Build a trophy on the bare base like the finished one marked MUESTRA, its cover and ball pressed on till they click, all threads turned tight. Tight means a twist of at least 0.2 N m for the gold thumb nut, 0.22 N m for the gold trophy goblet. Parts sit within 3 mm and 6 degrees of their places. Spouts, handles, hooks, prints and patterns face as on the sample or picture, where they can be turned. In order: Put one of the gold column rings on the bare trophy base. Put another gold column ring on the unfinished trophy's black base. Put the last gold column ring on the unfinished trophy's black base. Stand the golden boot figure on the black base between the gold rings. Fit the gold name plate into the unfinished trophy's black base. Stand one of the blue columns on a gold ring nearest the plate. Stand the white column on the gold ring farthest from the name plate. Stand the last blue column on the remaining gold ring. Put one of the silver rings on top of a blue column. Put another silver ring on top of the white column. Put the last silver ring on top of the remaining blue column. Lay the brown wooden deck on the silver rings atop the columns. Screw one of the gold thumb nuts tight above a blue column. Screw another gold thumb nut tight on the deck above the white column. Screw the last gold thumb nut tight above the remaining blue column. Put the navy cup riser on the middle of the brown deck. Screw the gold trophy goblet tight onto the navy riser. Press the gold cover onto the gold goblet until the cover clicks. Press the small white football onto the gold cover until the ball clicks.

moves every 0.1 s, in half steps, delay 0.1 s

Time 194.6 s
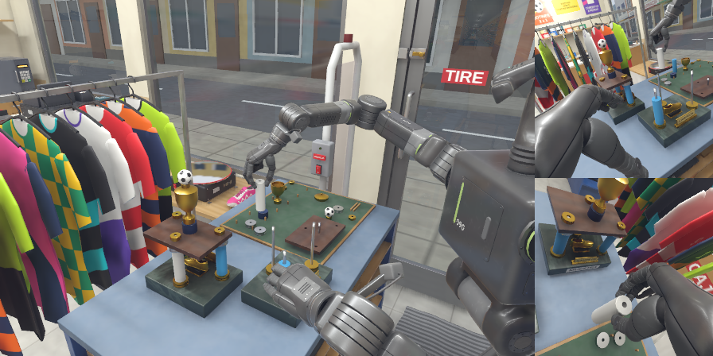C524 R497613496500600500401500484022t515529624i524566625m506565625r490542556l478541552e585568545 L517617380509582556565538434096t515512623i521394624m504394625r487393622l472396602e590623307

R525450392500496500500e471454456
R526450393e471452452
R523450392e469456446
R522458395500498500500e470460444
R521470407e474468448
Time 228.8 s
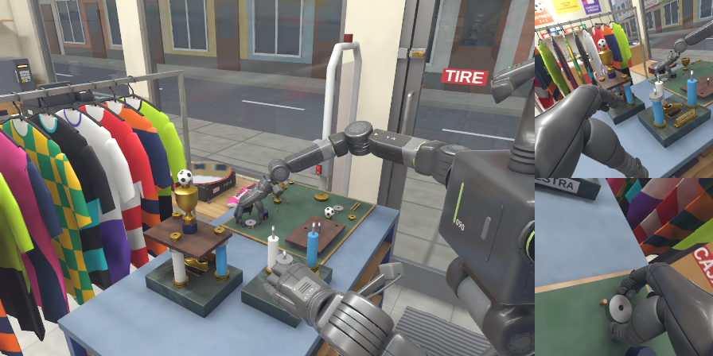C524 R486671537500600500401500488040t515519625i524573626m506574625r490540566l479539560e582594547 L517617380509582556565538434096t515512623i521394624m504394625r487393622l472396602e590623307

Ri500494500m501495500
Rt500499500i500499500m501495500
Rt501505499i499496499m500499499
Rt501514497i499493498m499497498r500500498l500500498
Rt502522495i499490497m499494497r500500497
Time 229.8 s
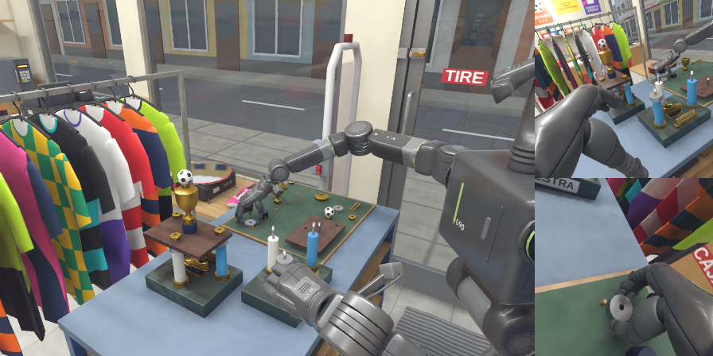C524 R486671536500600500401500488033t515522624i524570625m506570625r490540561l479540555e582593547 L517617380509582556565538434096t515512623i521394624m504394625r487393622l472396602e590623307

R511446462500498500500r500501497l500500498
R518436434e510454502
R522432410
R525430401502498499500r500501498l500501499
R525432398
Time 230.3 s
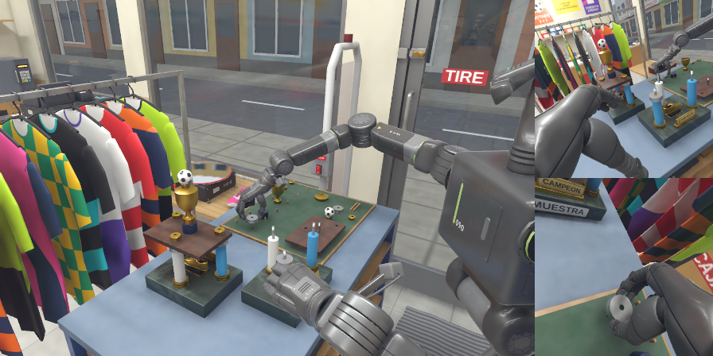C524 R489658523500600500401500487033t515522624i524570625m506570625r490541558l479540553e585584548 L517617380509582556565538434096t515512623i521394624m504394625r487393622l472396602e589623307

R525432398500496500500
R525432401r500501499l500501499
R525430398e487458482
R525430398499498498500
R525432398499496498500
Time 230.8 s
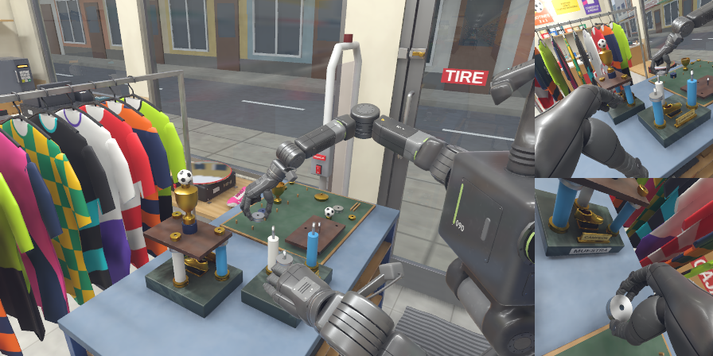C524 R495641499499600500401499485033t515522624i524570625m506570625r490542556l478542551e583575545 L517617380509582556565538434096t515512623i521394624m504394625r487393622l472396602e590623307

R525434398
R526432400500496500500
R525432402e476452458
R525434401
R524440403500498500500
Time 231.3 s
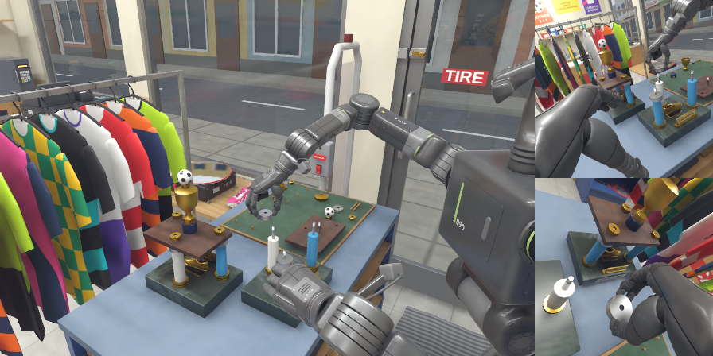C524 R501625474500600500402500482033t515522624i524570625m506570625r490542556l478542551e577564536 L517617380509582556565538434096t515512623i521394624m504394625r487393622l472396602e590623307

R522450410
R517480437
R511508466
R505518491
R503508501498498501500e499498498
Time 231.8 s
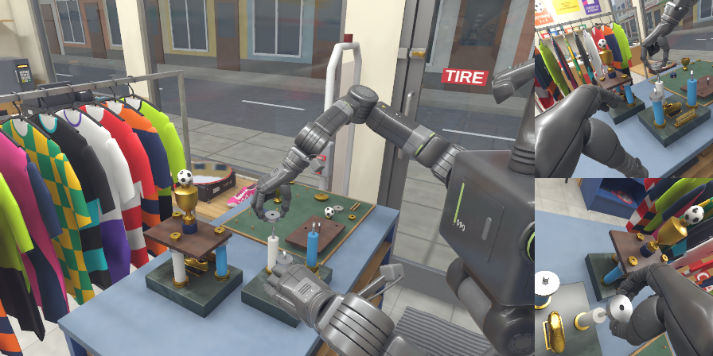C524 R504620458500600501402500481033t515522624i524570625m506570625r490542556l478542551e572561528 L517617380509582556565538434096t515512623i521394624m504394625r487393622l472396602e590623307

hold
hold
hold
hold
hold
R502498504
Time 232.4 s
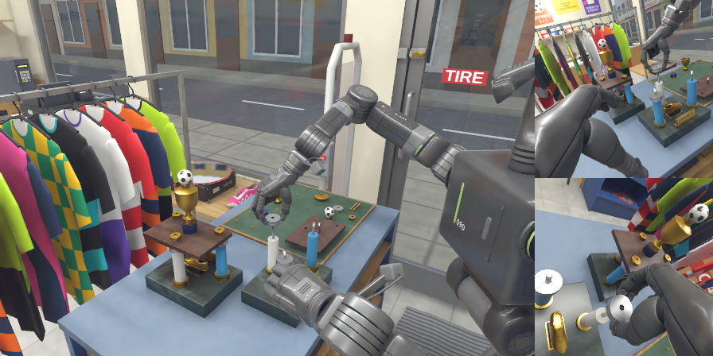C524 R504621458500600500402500480033t515522624i524570625m506570625r490542556l478542551e572560529 L517617380509582556565538434096t515512623i521394624m504394625r487393622l472396602e590623307

hold
hold
hold
R504506500497500499500
R506514499
R505520502497500499500
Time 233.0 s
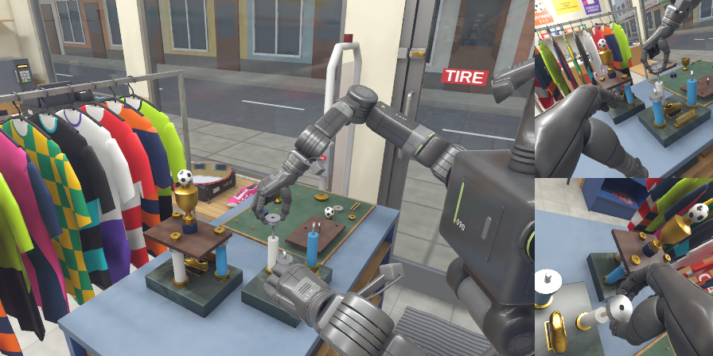C524 R504622458500600499402500480033t515522624i524570625m506570625r490542556l478542551e572561529 L517617380509582556565538434096t515512623i521394624m504394625r487393622l472396602e590623307

R503516501497500499500
R503514501
R503510501
hold
hold
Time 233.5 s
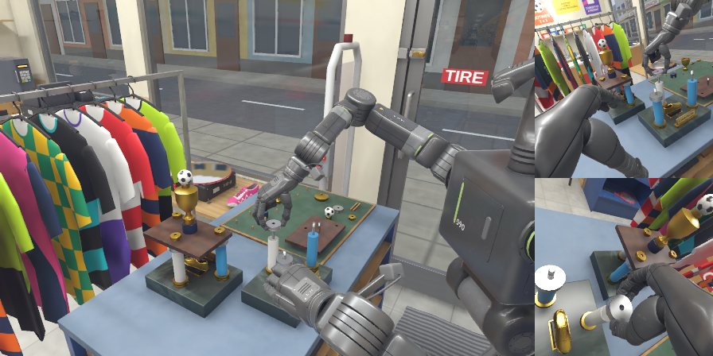C524 R505626458501600498402500480033t515522624i524570625m506570625r490542556l478542551e572563530 L517617380509582556565538434096t515512623i521394624m504394625r487393622l472396602e590623307

hold
R503506501
R503516501
R503528501
R501532502
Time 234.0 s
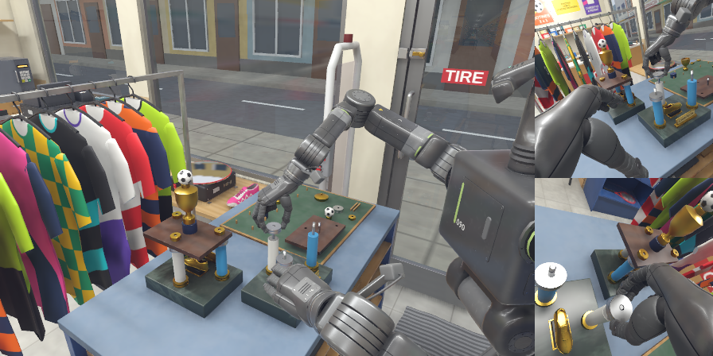C524 R505629458501600498402500480033t515522624i524570625m506570625r490542556l478542551e571564530 L517617380509582556565538434096t515512623i521394624m504394625r487393622l472396602e590623307

R503530501
R503522501
R503510501
hold
hold
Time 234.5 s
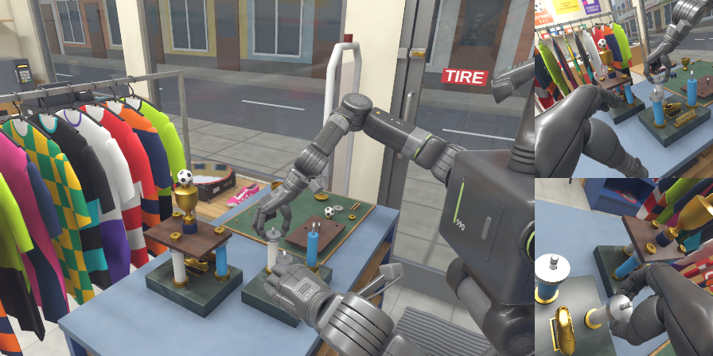C524 R505633458501600498402500480035t515520624i524570626m506570625r490542556l478542551e570567530 L517617380509582556565538434096t515512623i521394624m504394625r487393622l472396602e590623307

Rt501510498i499494499m500496499
Rt500499500i500499500m500499500
Ri500501500m500501500
R503500501t500499500i500502500m500502500
Rt500499500i500503500m500503500
R503496501t500498500i500503500m500503500
R503480501t500495500i500506500m500505500r500500503l501498502
R503460503t500497500m500505500r500499504l501497503e510476498
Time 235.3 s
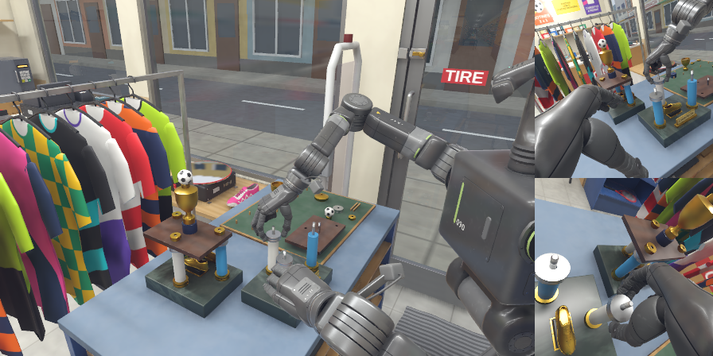C524 R505633458501600498402500480043t514517624i524575626m506575625r490542557l478541552e570567530 L517617380509582556565538434096t515512623i521394624m504394625r487393622l472396602e590623307

R506432508r500497505l500498505
R513418518r500499505
R531438547r500500504l501499503
R551480578t501500500r500501503l501500502
R562516597r500500502
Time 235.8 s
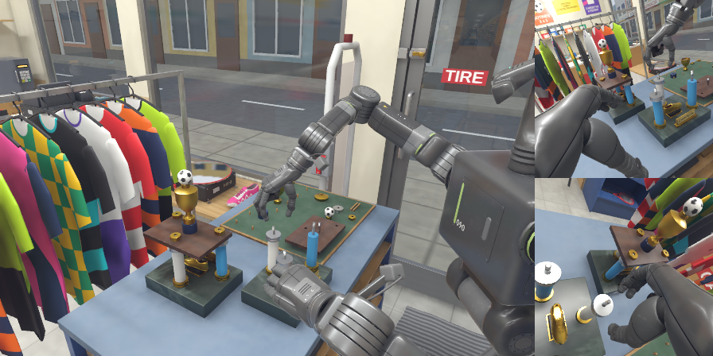C524 R510620466500600498402500481048t515515624i524578626m506578625r491540564l479538557e579563537 L517617380509582556565538434096t515512623i521394624m504394625r487393622l472396602e590623307

R562530601r500500502l500500501e581538579
R561536599502498499500l500500501
R562536597l500500501
R563536594
R564536596l500500501
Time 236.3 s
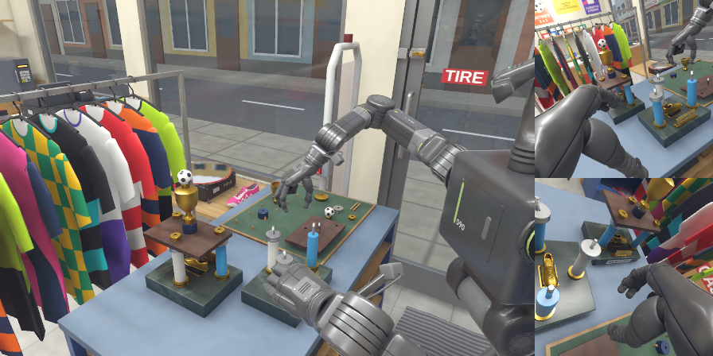C524 R525628490500600498402500480048t515515624i524578626m506578625r491540566l479539559e601575556 L517617380509582556565538434096t515512623i521394624m504394625r487393622l472396602e590623307

R562538597
R562538597502498499500
R562536595
R562536597
R562534597
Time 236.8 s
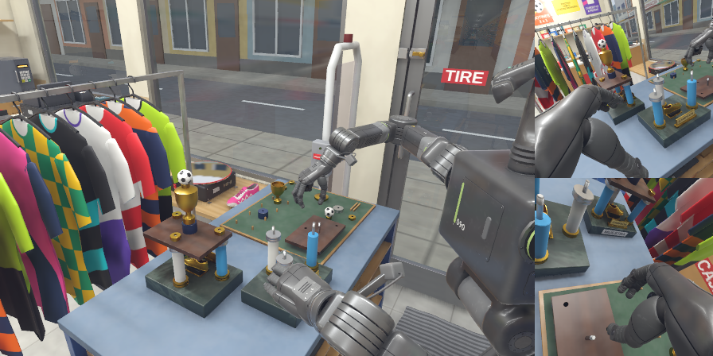C524 R540638514500600499402500479048t515515624i524578626m506578625r491540566l479539560e628595563 L518617380509582556565538434096t515512623i521394624m504394625r487393622l472396602e590623307

R562536597
R560534596
R559536594502498499500e592558475
R559536594e583552470
R559536594e575548467
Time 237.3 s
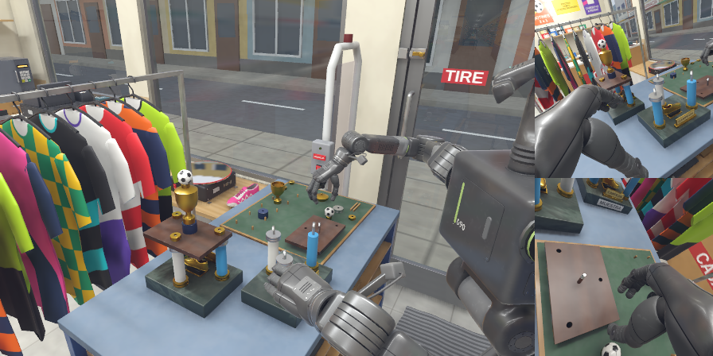C524 R554647537500600499402500478048t515515624i524578626m506578625r491540566l479539560e653611559 L518617380509582556565538434096t515512623i521394624m504394625r487393622l472396602e590623307

R560536596
R562536595
R557534590503498501500
R550532580e536520477
R536530558e521518484
